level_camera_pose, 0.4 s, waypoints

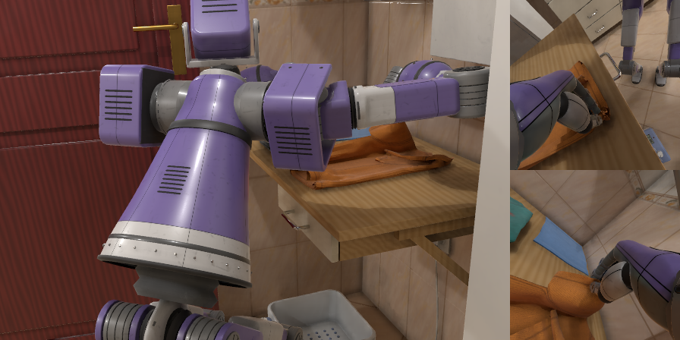R 371 372 1469, 23 88 41, -1 -42 91, 0, tips 15 49 120, 20 58 125, 4 56 124, -12 53 122. L 90 446 1365, -11 95 29, -34 -31 89, 0, tips 15 -43 123, 18 -58 125, 3 -56 124, -12 -53 122. Base. Camera 1268, -2 33 94, 100 5 0
R593593617523588541499458591000t500500500i500500500m500500500r500500500 L523611591489595529466469589000t500500500i500500500m500500500r500500500 B500500500

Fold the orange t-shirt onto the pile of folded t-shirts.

R594593612524587544499455589000t504520489i500483493m501493497 L523611591488594532467465588000t504471485i501519492m501508496r500501500
